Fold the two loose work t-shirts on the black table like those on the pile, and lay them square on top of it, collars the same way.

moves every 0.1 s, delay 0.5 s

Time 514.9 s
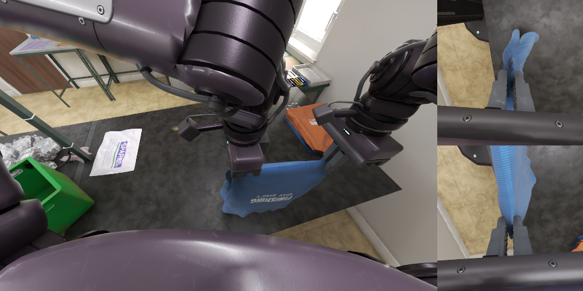C554 R564580292501599490491510599007e615505245 L509580287501599490491510599008e434498293 E504554

B518453509
B519449509
B520446509
B522444510
B522443510
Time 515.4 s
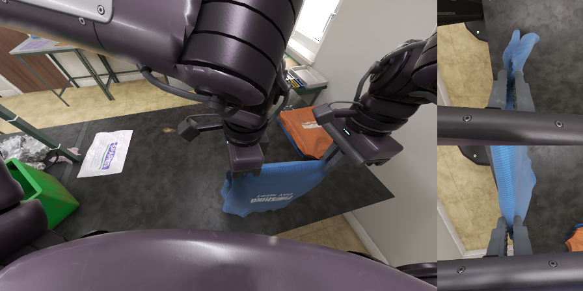C554 R563580292501599490491510599007e614505245 L509580287500599490491510599008e433498293 E504554

B522442510
B523441511
B524440511
B523439511
B523440511
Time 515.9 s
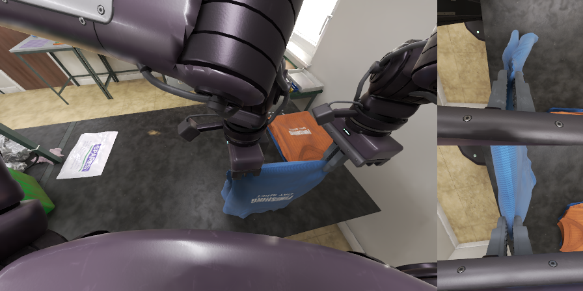C554 R563580292501599490491510599007e614505244 L509580287500599490491510599008e433498293 E504554

B523441511
B522443510
B521445509
B520447509
B519450509
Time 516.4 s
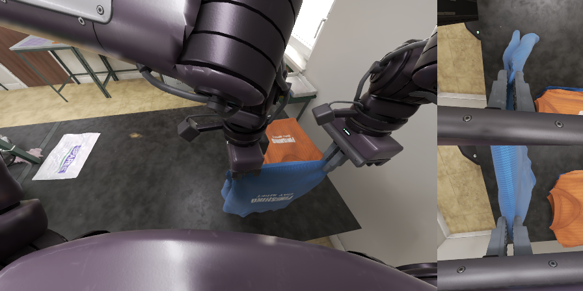C554 R563580292501599490491510599007e617505246 L509580287500599489491511599007e436498293 E504554

B518453509
B517457508
B515461507
B513465506
B511470505
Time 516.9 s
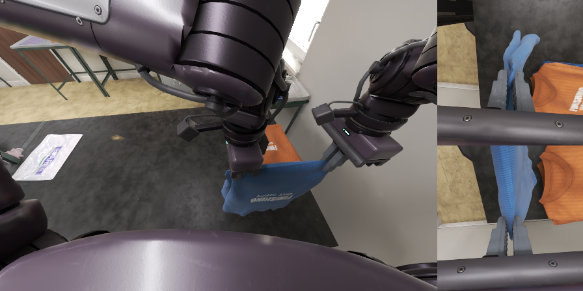C554 R563580292501599490491510599007e613505244 L509580287500599489491511599007e432498292 E504554

B510475505
B508480504
B505485503
B503490501
hold
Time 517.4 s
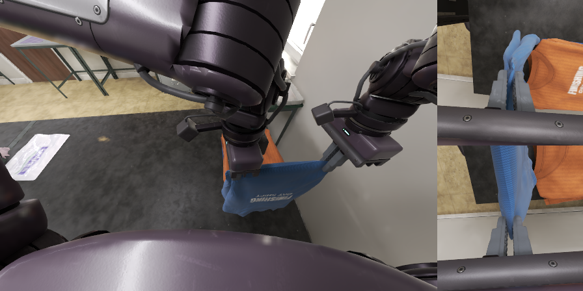C554 R563580292500599490491510599007e613505244 L509580287500599489491511599007e431498292 E504554

hold
hold
hold
hold
hold
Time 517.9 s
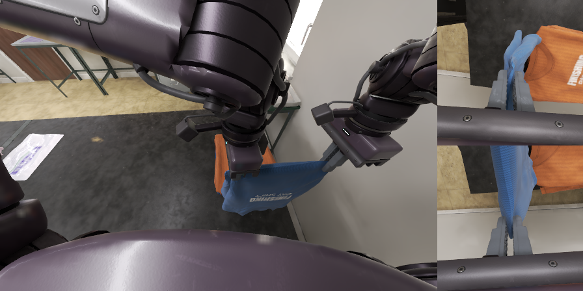C554 R563580292500599490491510599007e613505244 L508580286500599489491511599007e431498292 E504554

hold
hold
hold
hold
hold
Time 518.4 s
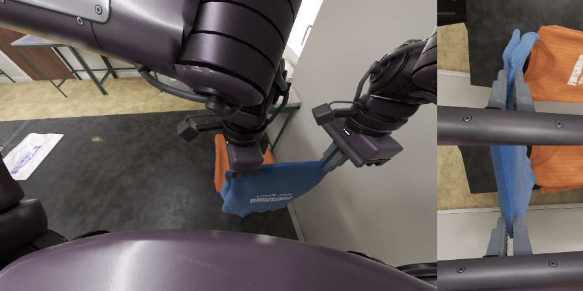C554 R563580292501599490491510599007e614505244 L509580287501599490491510599007e433498292 E504554

hold
hold
hold
hold
hold
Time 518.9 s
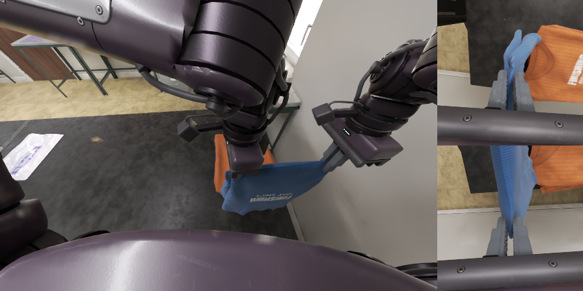C554 R563580292501599490491510599007e614505244 L509580287500599489491511599007e433498292 E504554

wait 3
R499499503 L498499503
R498499508 L498499508
R497499511501499500500 L497499512501499499500
R497499514 L496499514
R497498516 L496499516501500500500
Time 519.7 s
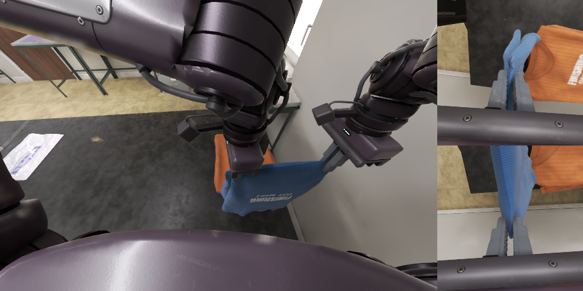C554 R563580292501599490491510599007e614505244 L509580287500599489491511599007e433498292 E504554

R497499518501500499500 L497499518
R497501518 L497501518501500500500
R497504518501500500500 L497504518502500500500
R497509518 L497510518
R497514517502500500500 L497515517
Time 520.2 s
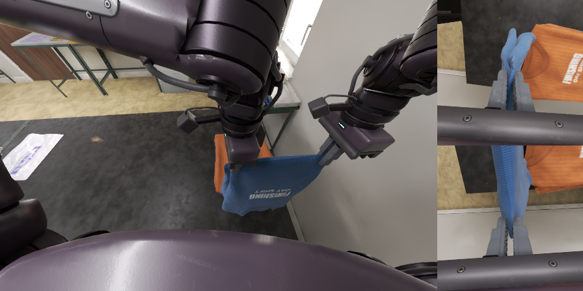C554 R563580297500600490491510599007e612504247 L508580292501600490491510599007e432498292 E504554

R497517516e494501515 L497518516501499500500e504505506
R498518516e494502516 L497519516
R497517516e494503517 L497517515
R497517516501499500500e494504517 L497516516501500500500
R497516516502499500500e494504516 L497516516
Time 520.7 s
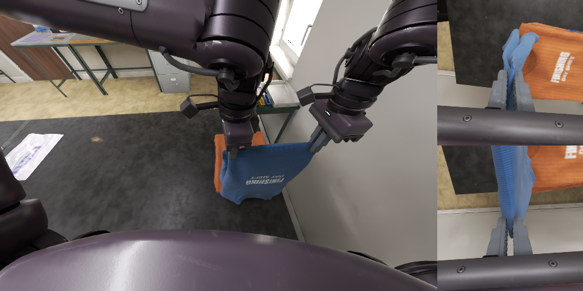C554 R562583308501600492491508599007e607502257 L507583303501600492491508599007e433500294 E504554

R498515516 L497516516501500500500
R498515515 L497516516
R497516516501500500500e495510519 L498515516
R497516516e497514520 L497516515501500500500
R498515516e496513519 L497516516
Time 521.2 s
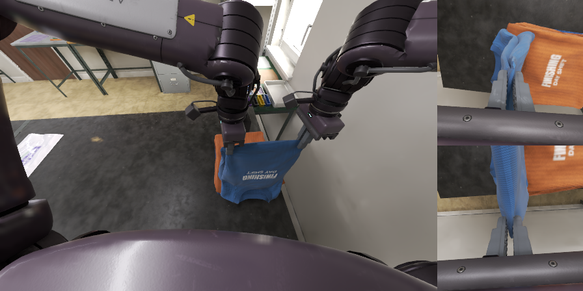C554 R561593318501600493491507599007e604504265 L506593313500600493491507599007e436503297 E504554

R498515516 L498515516501499500500
R497515516501500500500e493512518 L497515516
R497515516e495516518 L497515516
R498515516 L497515516501500499500
R498514515 L497515515
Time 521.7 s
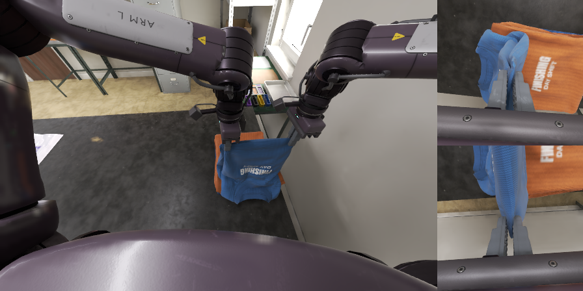C554 R560603327501600494491506599007e601509274 L506603322500600494491506599007e438508301 E504554

R497512514e493513515 L497513514
R498511512e495516515 L498511512
R499510510e494512512 L498509510
R499507507 L498507508
R498505505 L498505506
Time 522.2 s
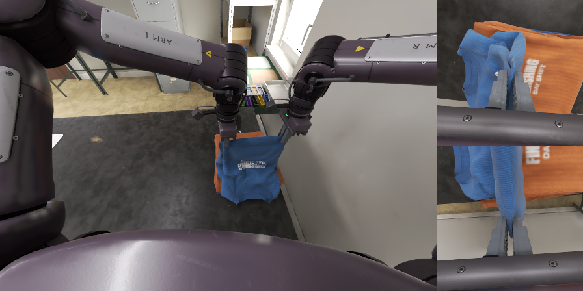C554 R559610336501600495491505599007e599514281 L505610331500600495491505599007e441512303 E504554

L499502502
R499500500
hold
hold
hold
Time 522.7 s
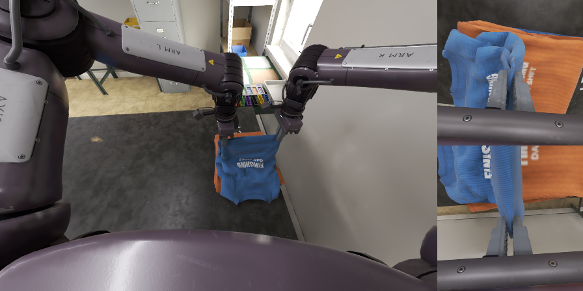C554 R559617342500600495491505599007e596520286 L504617338501600495491505599007e443516306 E504554

hold
hold
hold
R499500501 L497501502
R499502505 L496503505
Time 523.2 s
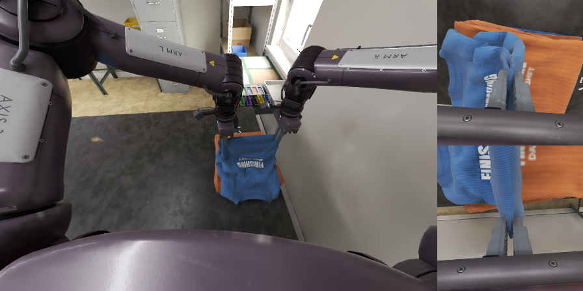C554 R558618344500600495491505599007e595520287 L504618339501600495491505599007e444517306 E504554

R499504508 L497504508
R498506511 L497506511
R497507513 L497507514
R497508514 L496508515500500500500
R497509515 L496509515
R497509515 L497509515
R497509515e485514513 L497510515
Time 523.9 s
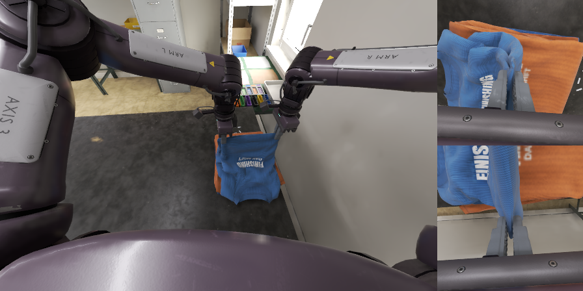C554 R558619347500600495491505599007e594521289 L504619342501600495491505599007e444518307 E504554

R498510514e487518513 L497510515e510516505
R498510514e486517512 L498510514e510519506
R498510515 L497510514e510520506
R498511514 L497511514501500500500e510520505
R498511514501500500500 L497512514
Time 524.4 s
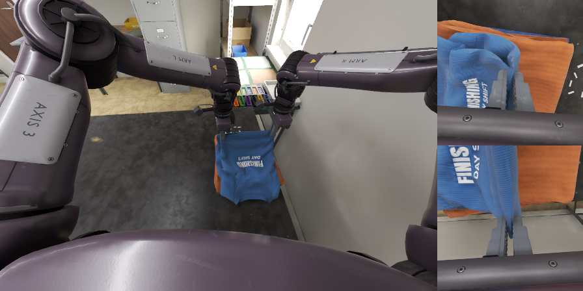C554 R557624356500600495491505599007e587525294 L503625351501600494491506599007e448522308 E504554

R498511513502500500500 L498512513502500500500
R498512512 L498511513e511521503
R499513512502500500500 L497513512e511525503
R498514511 L497514511501499500500e512524502
R498514510502499500500 L498514510502499500500e513522500
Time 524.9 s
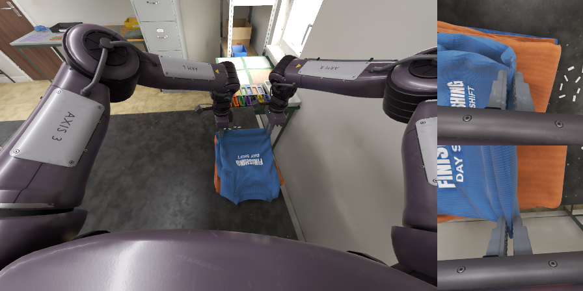C554 R556631365500600495491505599007e579534301 L502632360500600495491505599007e453532311 E504554

R499514510 L498515509502500501500e515522500
R499513508502500500500 L498514507502500501500e514521500
R499511506 L498511506502500500500e511518499
R499508504502500500500 L498508504
R499506501 L498507502
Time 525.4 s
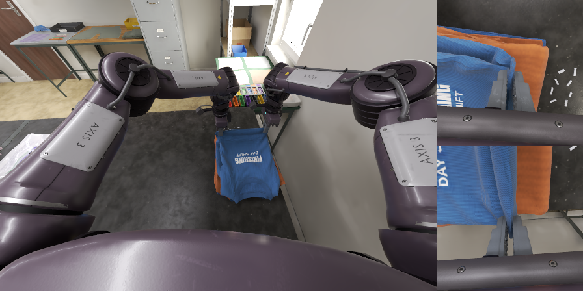C554 R556639372500600497491503600007e573540303 L501639367501600497491503600008e456541312 E504554

R500503499 L498504500501500500500
hold
L498498498501499500500
R499499498
hold
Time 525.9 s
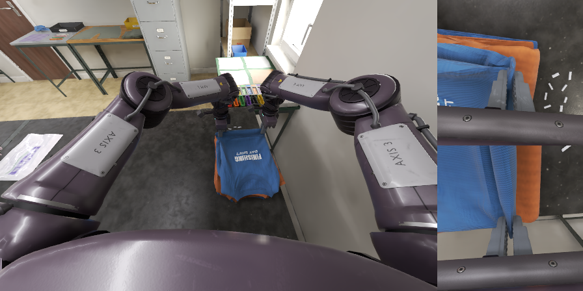C554 R555645376500600500491500600007e568546305 L501645371500600499491501600008e460549312 E504554

hold
hold
R501499497
L498499497
R501499497
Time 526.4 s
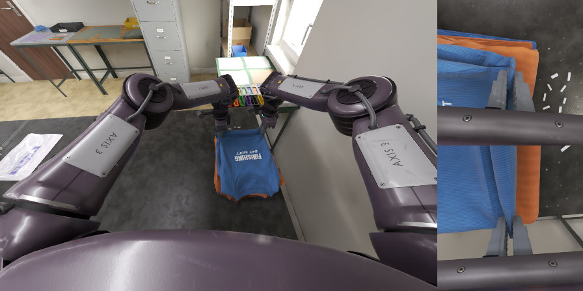C554 R555646377500600500491500600007e568547305 L501646372500600500491500600008e461550312 E504554

hold
hold
hold
hold
hold
hold
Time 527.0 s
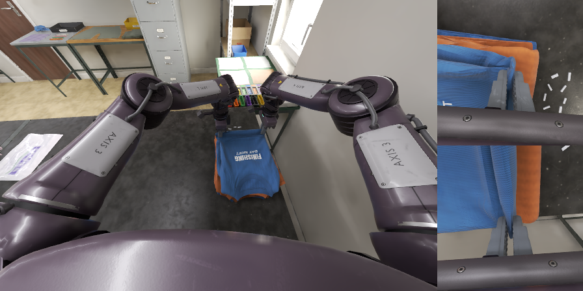C554 R556646376500600500491500600007e568547305 L501646372500600500491500600008e460550312 E504554

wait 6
R499502498 L499502498
R499505499501500499500 L499505498
R500506499 L498507499
R500506500 L498507499
R500506500 L498506499
R499506499 L498505498
L498503498
hold
hold
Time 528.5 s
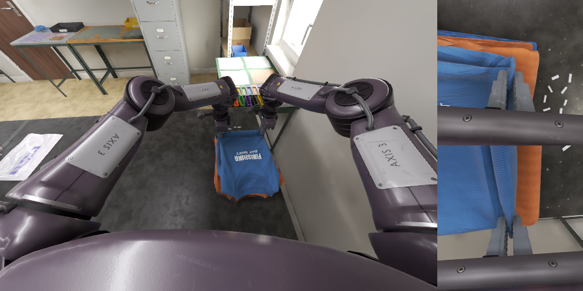C554 R555648377500600500491500600007e567549306 L501648372500600500491500600008e462551312 E504554

hold
hold
hold
hold
R500499498501500500509 L498499498501500500510
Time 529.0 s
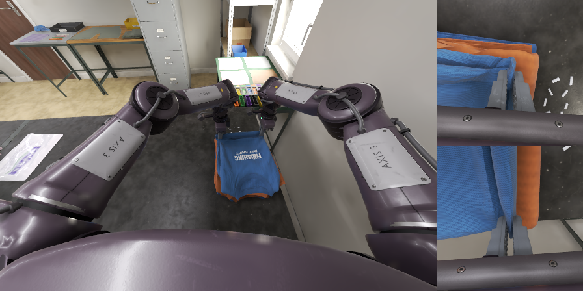C554 R555650377500600500491500600007e565551306 L501651372500600500491500600008e463554311 E504554

R500499499501500500522 L498499499501500500521
R500499500 L498499500501500500500
R499500501501500500500 L498499501502500500500
R500499501 L498499501
R499499500501500500500 L498498501
R499499499 L498498500502500500500
R499499499502500501500 L498499500
R499499502503500501500 L498499502502500500500
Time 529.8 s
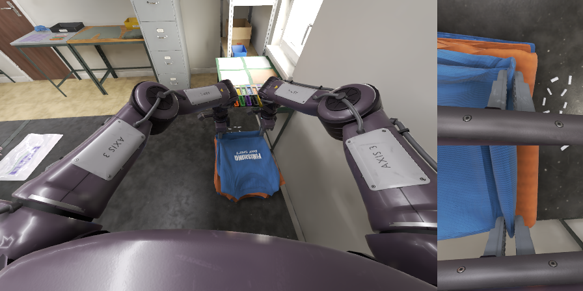C554 R555650378500600501491499600017e565551306 L501651373500600501491499600008e463554311 E504554

R500498505503500500500 L498499505503500500500
R499498508504500500500 L498499508505500500500
R498499510506500500503 L497498511506500500503
R499498510507500500500 L497498511507500501500
R499497509508500501505 L497497510508500501506
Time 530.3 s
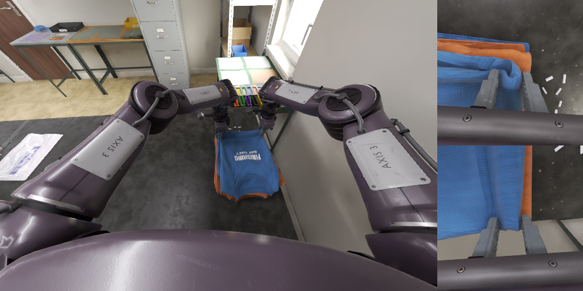C554 R555651380499600504491496600029e566551306 L500650375500600504491496600029e462553311 E504554

R499495507507500501500 L498494506507500500500
R500492502505500500508 L498490502505499500500
R498483499503500500500 L498482498503499500503
R499475497502500500503 L498474497501500500505
R500473496 L498472496
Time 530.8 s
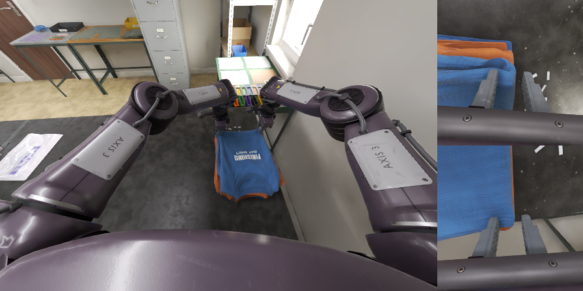C554 R555650386499599514491486599029e567552305 L500650381499599514492486599035e462554311 E504554

R501474495499500500503 L498474494500500500503
R501476494 L497477493
R501477493499500500503 L495478492499500500503
R503478490 L494479489
R505479488499500500503 L492479487499500500503
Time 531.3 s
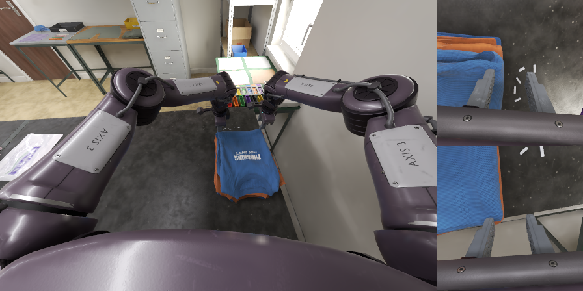C554 R555642388498598521491479597040e573546304 L499641383499598521491479597040e457547313 E504554

R506479486 L491480485499500500500
R506480485499500500503 L489480484499500500503
R508480484 L488481482
R508481483499500500500 L487483482499500500500
R508484483 L488485482
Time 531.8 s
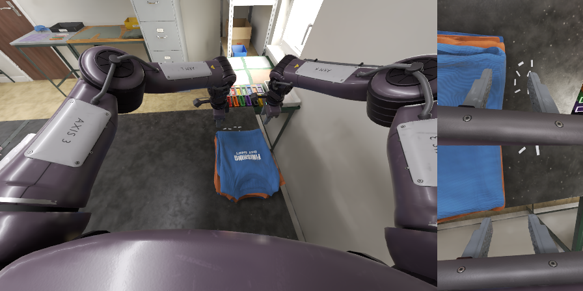C554 R556630385498598520491480598049e577537302 L498629379498598520491480598049e451538312 E504554

R508487484499500500503 L489487484499500500503
R507490487 L491490486
R504492490 L494493489
R502496494 L496497494
hold
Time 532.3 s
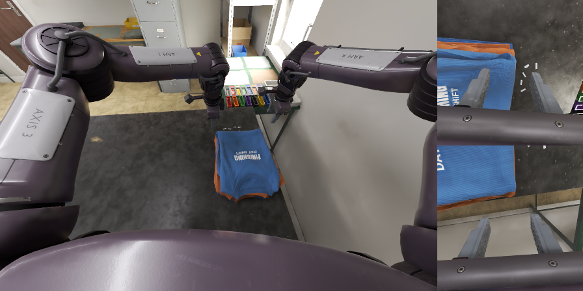C554 R560619377498598518491482598052e586529296 L492619371499598519491481598052e439530311 E504554

hold
R499499499
L499499498
hold
hold
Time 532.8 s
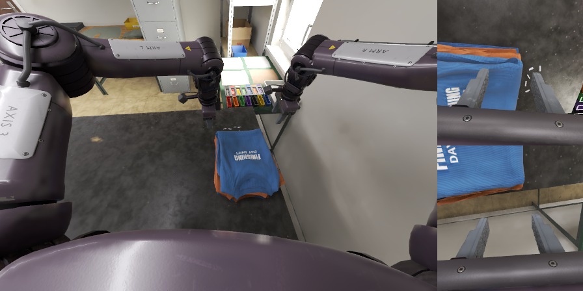C554 R563615373498598517491482598055e591525293 L489615366499598518491482598055e433527310 E504554

R499498499
L500499499
hold
hold
hold
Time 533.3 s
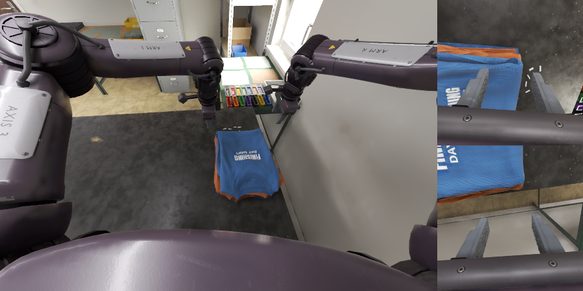C554 R563615373498598517491483598055e591525292 L489615366498598518491482598055e433527310 E504554

R502500494 L497499495
R505501488499500499500 L495499491499500500500
R507502483499501499500 L494499487
R509503481499501500497 L494499485500500499503
R511505477498501500500 L492499482500500499500
R513507474497501500500 L491499480499500500500
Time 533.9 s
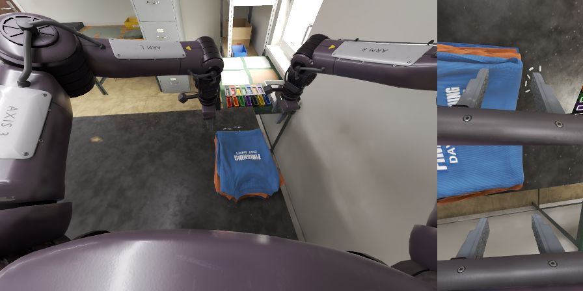C554 R563615373498598517491483598055e591525292 L489615366498598518491482598055e433527310 E504554

R513509474e517507490 L490499479e490494495
R512510474498501500500e519513490 L490499478499500500500e490490493
R512512473497501500500e516513491 L490500477e489493494
R511512474 L489500477499500500500e488498495
R509513475498501499500 L489500477e487499495
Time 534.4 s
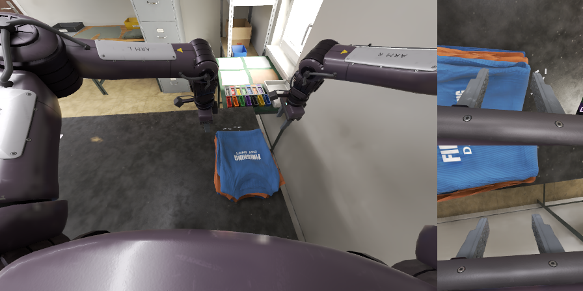C554 R568617364499599515492485599055e598525288 L486615359499599517491483598055e426527308 E504554

R507513477498501499497 L489499477499500500503
R506515477497501500500 L489499477
R506516477497501500500 L489500478499500500500
R506518477497501500500 L489500478498500500500
R506520477498501500500e509518494 L490499477
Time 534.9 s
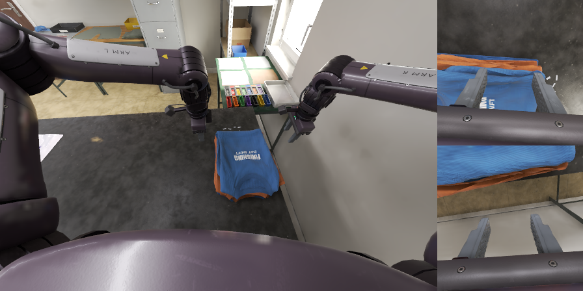C554 R575623351499599511493489599052e609530280 L481615348499599515491485598058e419523305 E504554

R505522477498501499500e509519494 L490499477
R505524478497501499497 L490499478499500500500
R503525481497501500500 L489500478e490494491
R502525484498501500500 L489500478499500500504e492489489
R501525487498501500500 L489500477e491493490
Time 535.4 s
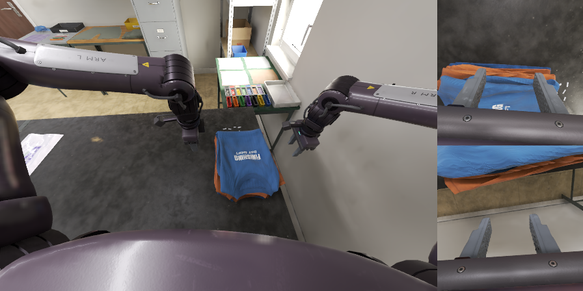C554 R579633338499600506495494600049e614534275 L475615336499599514491486599061e411523301 E504554

R500525490e498514506 L490499477499500500500e489499492
R499526493e498518505 L490499478e489501493
R499526494e499519504 L490500479498500500500e490502493
R499523496500500500500e497516505 L491500482e491502494
R499519497 L493500484e493502495
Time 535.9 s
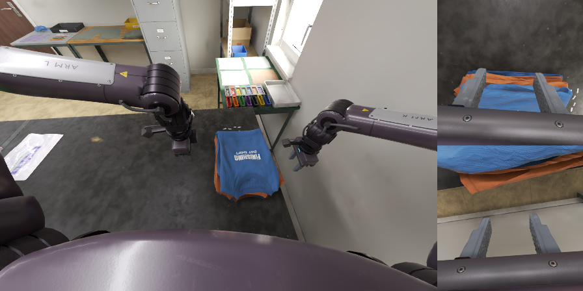C554 R582646328500600501497499600049e618541273 L470615324499599512491488599061e404521296 E504554

R499515498 L495499487e495501496
R499512498 L496499490e496501497
L497500494e498501499
R500501499
hold
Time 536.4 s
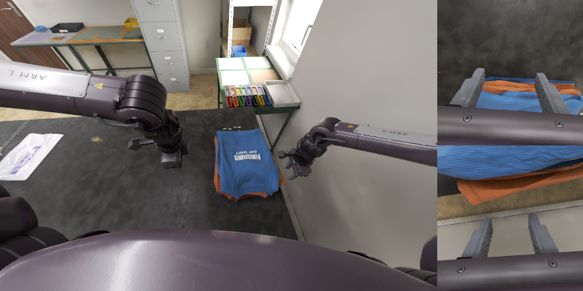C554 R582660325500600500498500600046e618550274 L465615313499599510491490599065e398521291 E504554

L500499499
R499499499 L500499499
hold
hold
R499499500 L500500500
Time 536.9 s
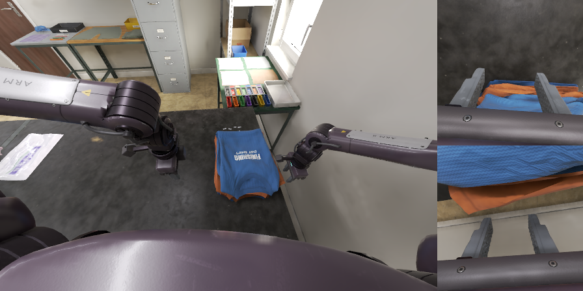C554 R582666324500600500498500600046e617552276 L463615309499599510491490599065e396521290 E504554

hold
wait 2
R499499498
R497499497
R496498496
R495497495
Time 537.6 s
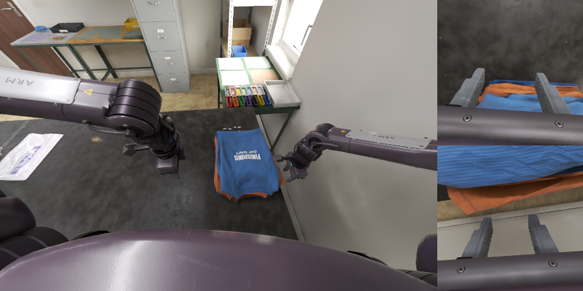C554 R581666325500600500498500600046e617552276 L464615310499599510491490599065e396521290 E504554

R494497496
R493497496
R493498496
R493499497
R493499498500499500500
R492499498
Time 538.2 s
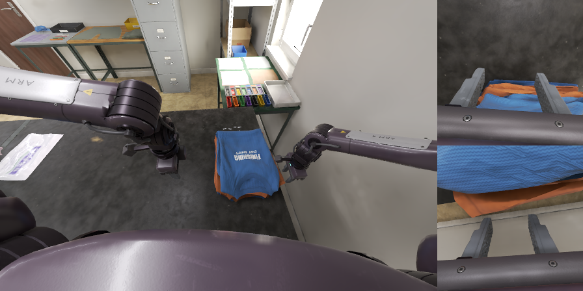C554 R580665323500600500498500600046e617552276 L464615310499599510491490599065e396521290 E504554

R492499498500499500500
R493499498500498500500
R493499498
R492499499500499500500
R492499499500499500500
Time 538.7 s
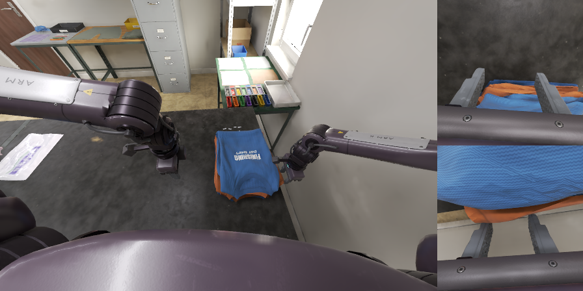C554 R576665322500600500497500600046e616552276 L464615310499599510491490599065e396521290 E504554

R493499499501498500500
R494499499
R495499500
hold
R498499499
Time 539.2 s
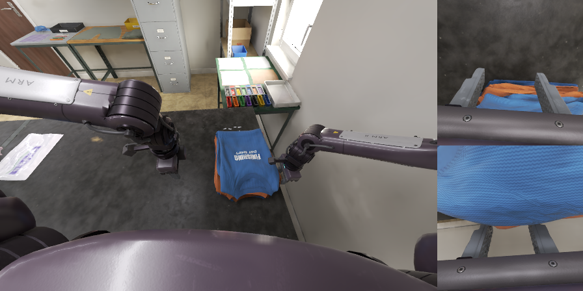C554 R572665322500600500495500600046e614553279 L464615310499599510491490599065e396521290 E504554

hold
hold
hold
R505499500
R511499501
